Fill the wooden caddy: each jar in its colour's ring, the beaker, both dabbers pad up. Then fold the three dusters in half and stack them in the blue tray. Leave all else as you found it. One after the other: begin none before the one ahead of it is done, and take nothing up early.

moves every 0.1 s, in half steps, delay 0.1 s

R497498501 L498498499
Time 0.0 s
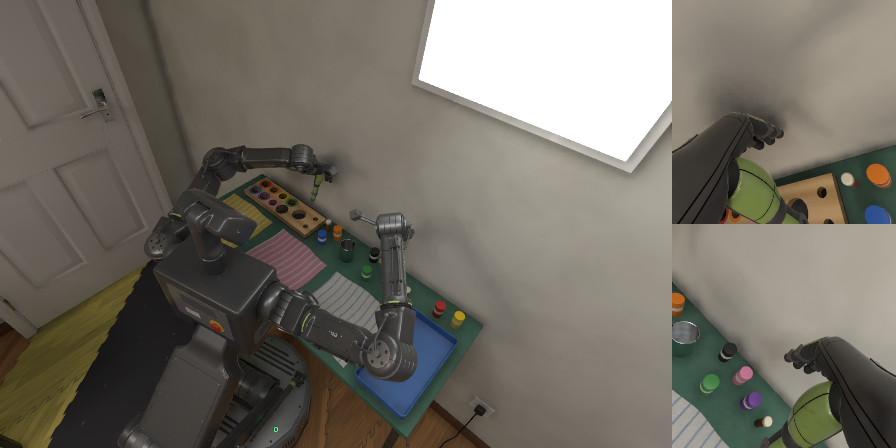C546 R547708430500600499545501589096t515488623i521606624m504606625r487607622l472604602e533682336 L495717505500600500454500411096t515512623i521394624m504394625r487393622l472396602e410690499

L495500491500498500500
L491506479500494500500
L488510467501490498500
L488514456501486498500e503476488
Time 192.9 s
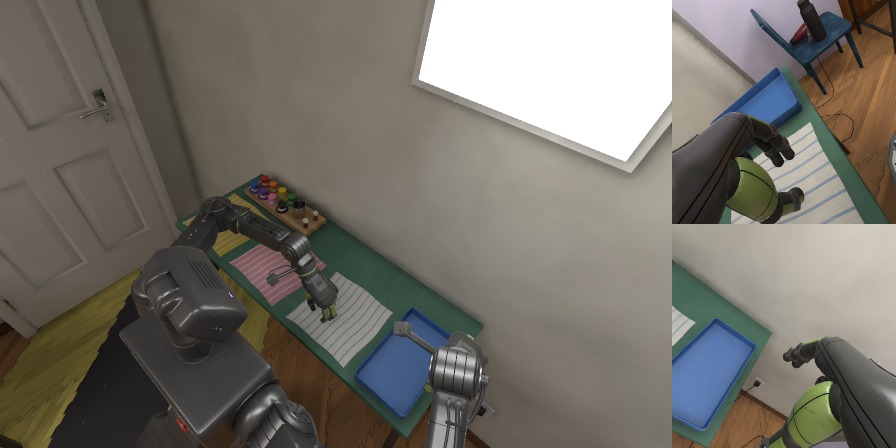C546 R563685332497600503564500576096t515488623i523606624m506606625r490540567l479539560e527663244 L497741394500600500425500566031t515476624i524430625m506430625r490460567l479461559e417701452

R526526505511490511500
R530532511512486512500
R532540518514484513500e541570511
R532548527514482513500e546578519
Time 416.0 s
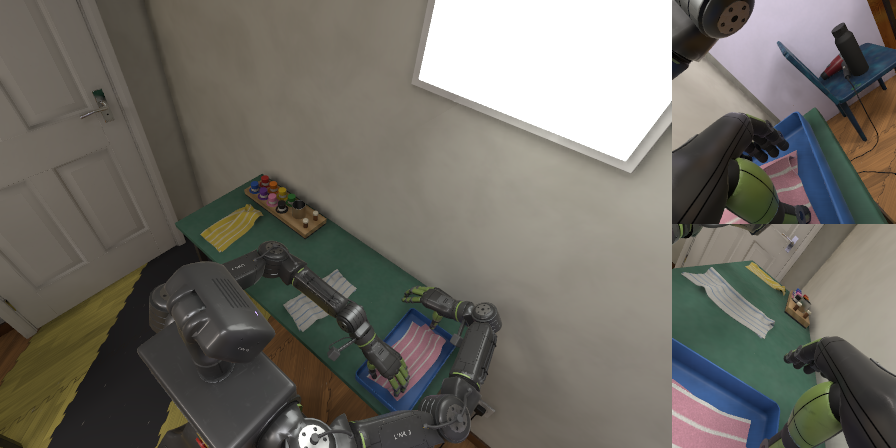C546 R574752402474594523429465562096t515488623i521604625m504606626r487606622l472603603e566715316 L545763353521596482427527563080t515504624i521409626m504409626r488409622l473409609e459718425

R513496486 L498484504502500501500t500497500l499497499
R513496486 L501486507503500503500t500492501l499497499
R513498486 L503490508503500503500t500492501
R513500486 L503492508503500503500
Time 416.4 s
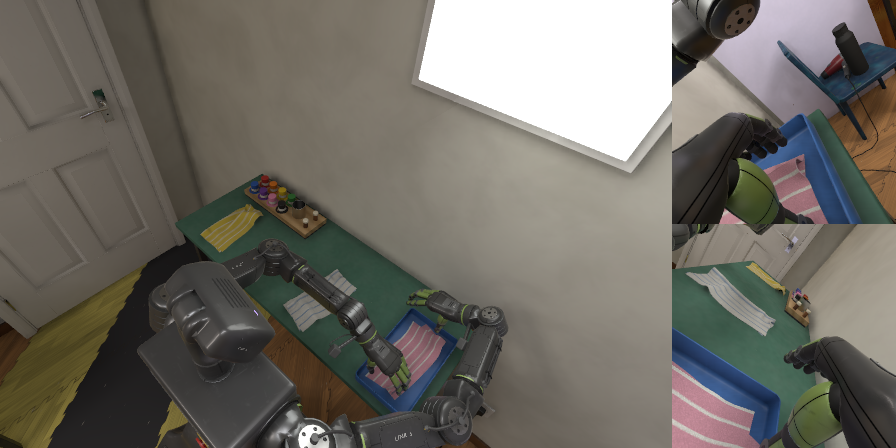C546 R577751399474594523429465561096t515488623i521604625m504606626r487606622l472603603e567715316 L546761354519597484427525564078t515501624i521408626m504408626r488408622l472407608e460716425

R513500486 L502494510505500504500t500498500
R513500486 L502494510505500504500
R512500488 L503494508503500503500
R511500489 L502494510503500503500
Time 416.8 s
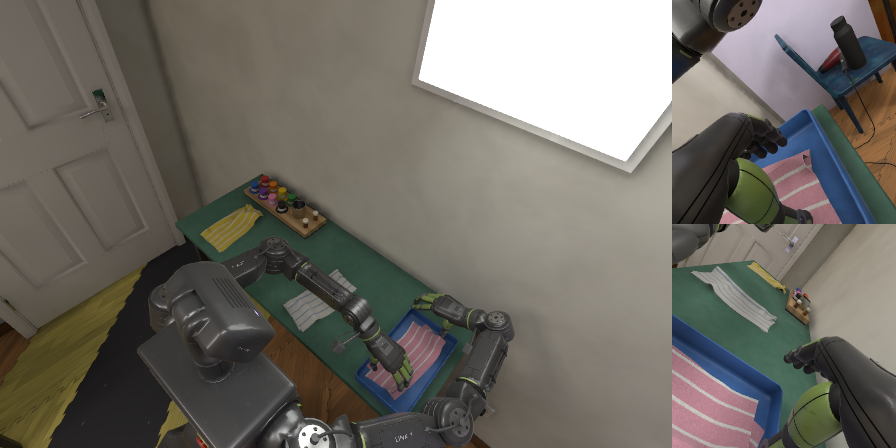C546 R581752396474594523429465562096t515488623i521604625m504606626r487606622l472603603e567714315 L547760356516598487426521564075t515498624i521408626m504408626r488408622l472407608e462714424

R508500490 L501494509503500503500
R506500492 L500496504
R503500493 L499496502501500503500
R500498496
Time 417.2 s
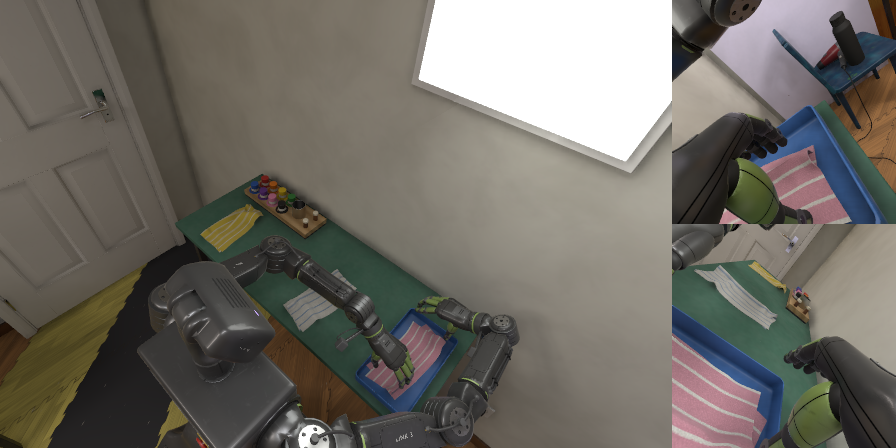C546 R583753394474594523429465562096t515488623i521604625m504606626r487606622l472603603e567714315 L547760358514598488426518565075t515498624i521408626m504408626r488408622l472407608e462712424

L497498501
hold
hold
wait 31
Ri499502499m500486500r500494501l500501500
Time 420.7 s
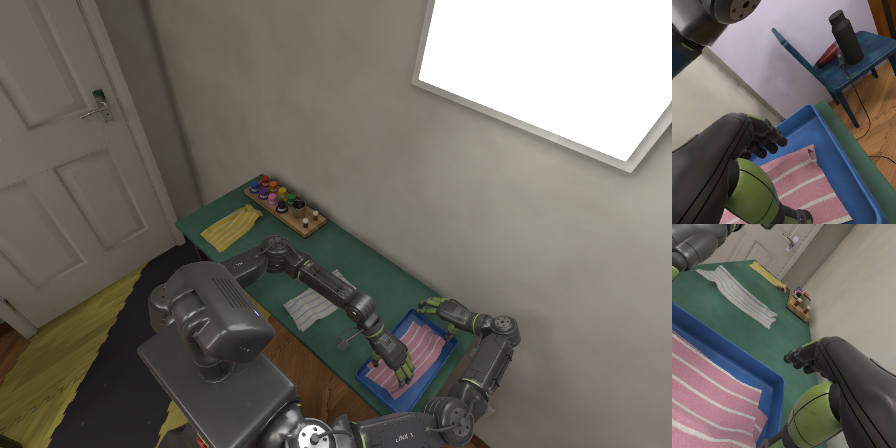C546 R583753394474594523429465562096t515488623i521604625m504606626r487606622l472603603e567714315 L547760358513598488426517565075t515498624i521408626m504408626r488408622l472407608e462712424

Ri497502499m500460489r500466498l501483506
Ri495502499m502444466r502439473l505452500
Rm502455453r502446452l507438474
Ri497502499m503479463r503472450l505456453
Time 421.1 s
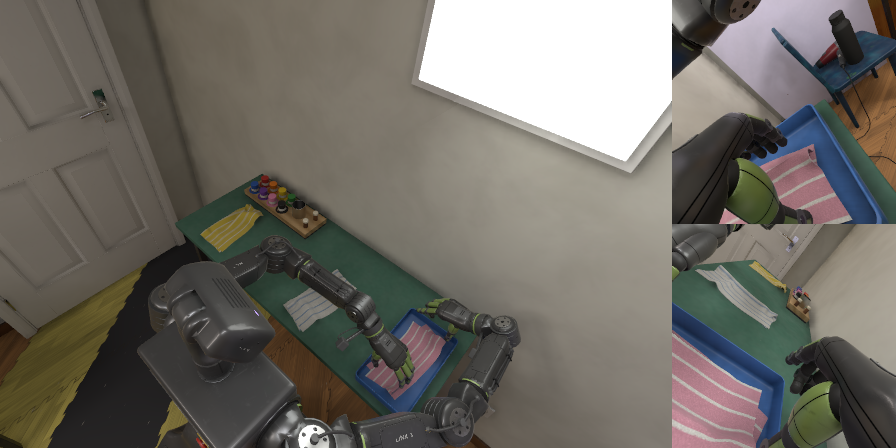C546 R583753394474594523429465562074t515488623i516605624m505549594r489546596l476554602e567714315 L547760358513598488426517565075t515498624i521408626m504408626r488408622l472407608e462712424

Rr501494470l503484462
Rm500499494l500500480
Rr500500498l500502495
Rt500515502i500490502r500500499l501501496
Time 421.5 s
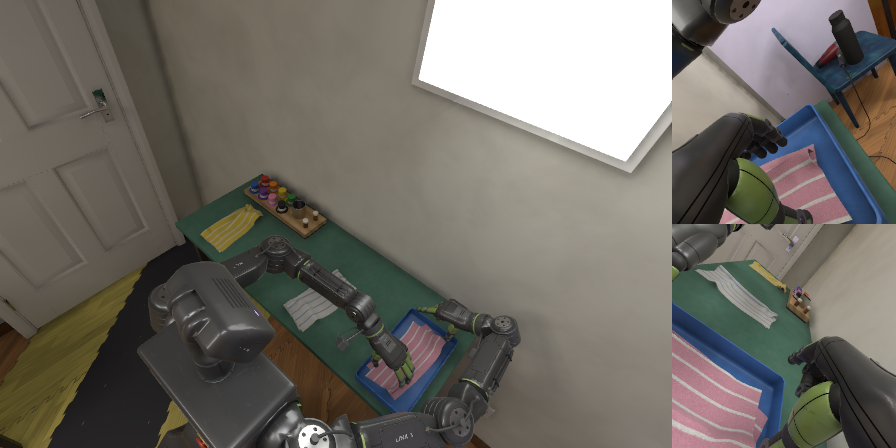C546 R583753394474594523429465562072t515488623i515606624m506544575r490540567l478539561e567714315 L547760358513598488426517565075t515498624i521408626m504408626r488408622l472407608e462712424

R498498499497502497500t500516502i500488502m500500499
R498498499495504496500t500514501i500487501
R498496499496504494500t500509500i500489500e505492493
R499498497496504494500t500509499i500489499
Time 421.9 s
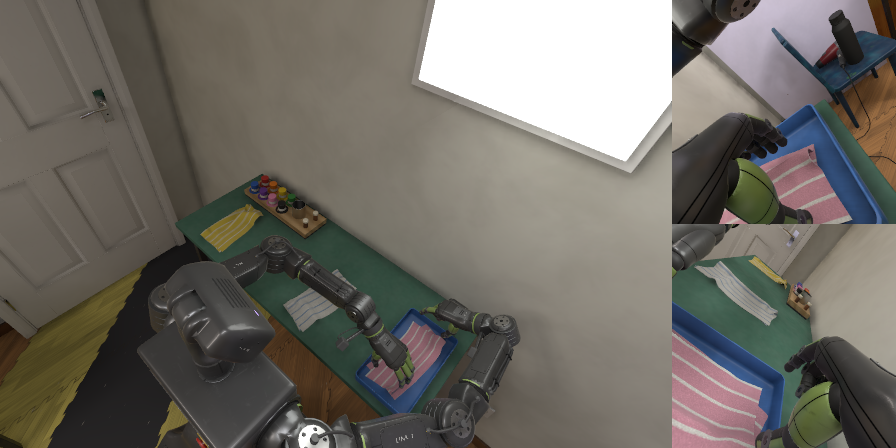C546 R584753394477595521430469564047t515505625i515590626m506544574r490540566l479539559e567713314 L547760358513598488426517565075t515498624i521408626m504408626r488408622l472407608e462712424

R501498498494504493500t500510500i500489500
R500500500493504495500t500507499r500500499
R500498500493504495500t500501500r501500500
R498496499494504493500t500506499i501491499r500500499
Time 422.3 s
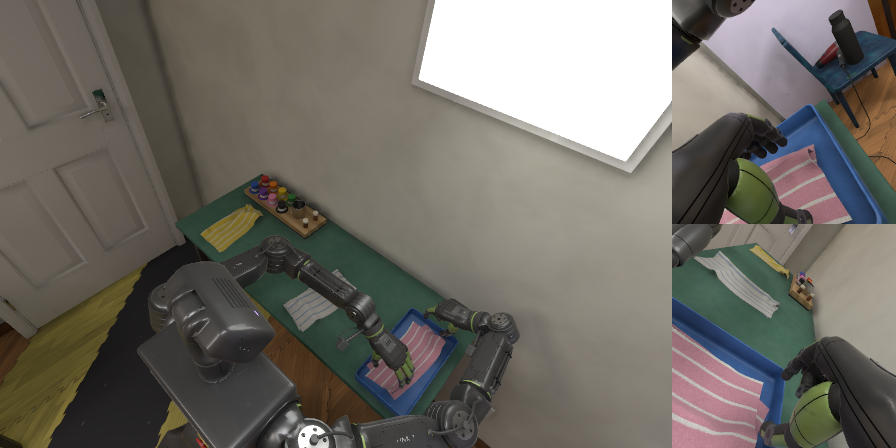C546 R585753394481597517430475567032t515514624i515579626m506544574r490540566l479539559e568712313 L547760358513598488426517565075t515498624i521408626m504408626r488408622l472407608e462712424

R498496499494504493500t501521496i502477495m500500497r500501498l500500498
R499498497494504493500t499500500i500501500m500500501r500500501l500500501
R501498498494504493500t499494501i499509501m500500501r500500501l500500501
R500498500493504495500
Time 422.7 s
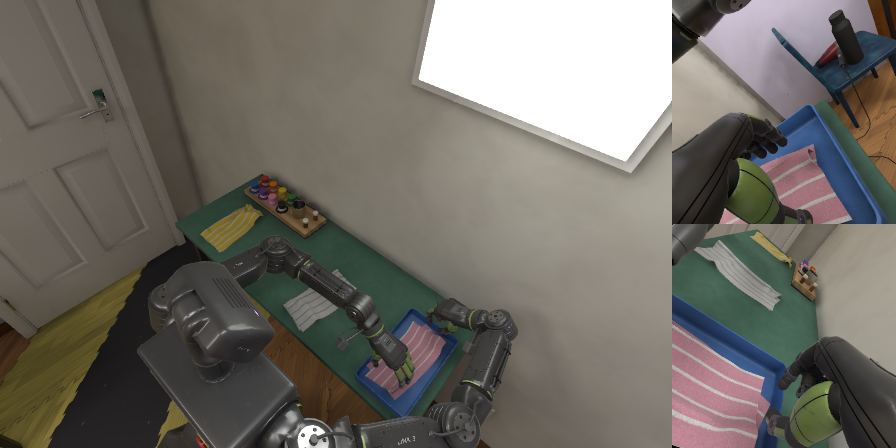C546 R585753393487598513431481570025t515519624i516574625m506544574r490540566l479539560e569711311 L547760358513598488426517565075t515498624i521408626m504408626r488408622l472407608e462712424

R500498500493504495500
R498500499494504493500
R499498497494504493500
R500498500493504495500
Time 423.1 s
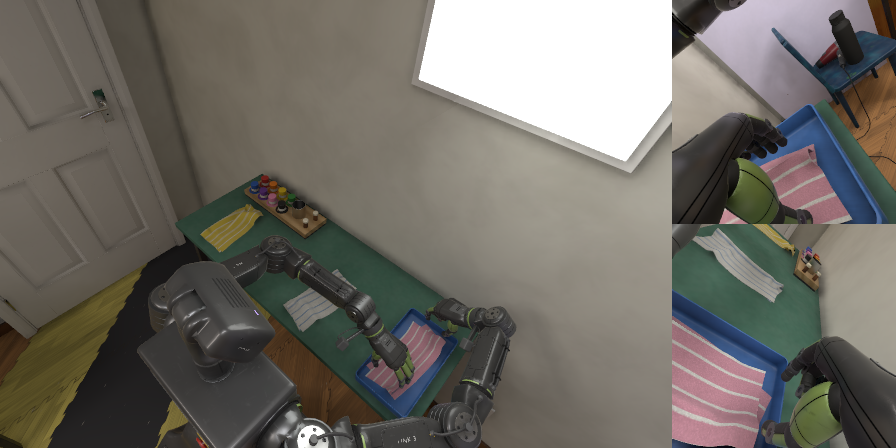C546 R586754393491599509433488573031t514515625i515578625m506544574r490540566l479539560e569710311 L547760358513598488426517565075t515498624i521408626m504408626r488408622l472407608e462712424

R500498500494504493500
R498498499496504494500
R500498500496504494500
R500498500493504495500
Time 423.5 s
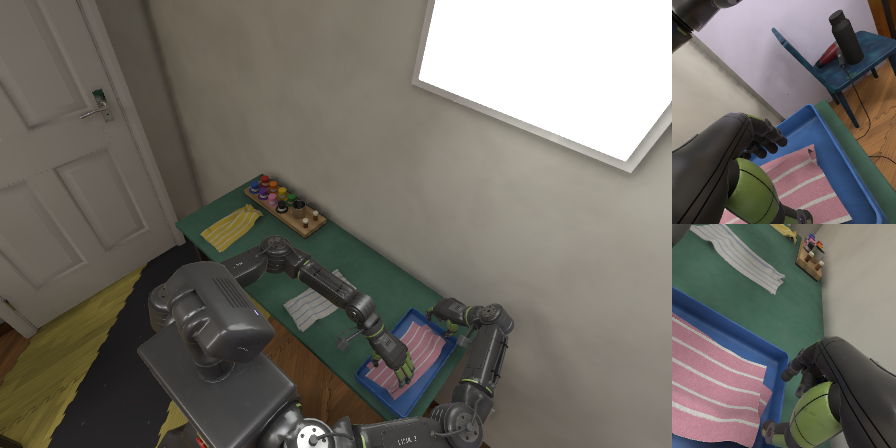C546 R587754393496600505435494576031t514515625i515578625m506544574r490540566l479539560e569710311 L547760358513598488426517565075t515498624i521408626m504408626r488408622l472407608e462712424

R498498499493504495500
R500504500494504493500
R501510498496504494500
R500514500
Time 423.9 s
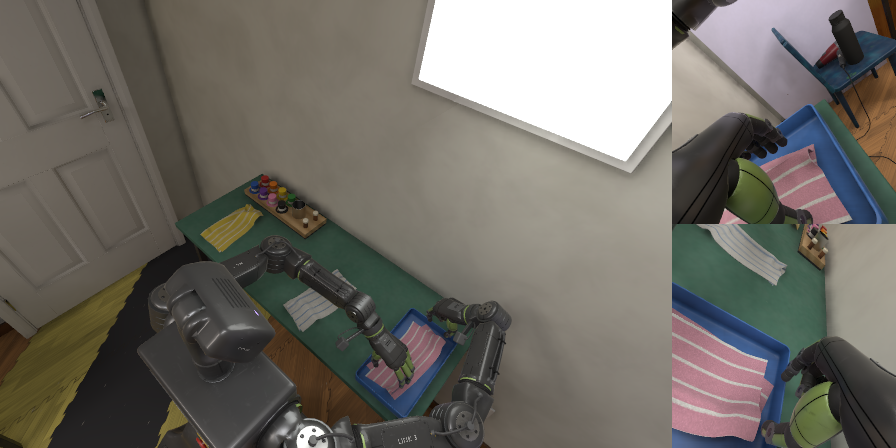C546 R588755393500600501437499578031t514515625i515578625m506544574r490540566l479539560e569709311 L547760358513598488426517565075t515498624i521408626m504408626r488408622l472407608e462712424

R501514498498500499500
R500512500
R498510499
R497504501
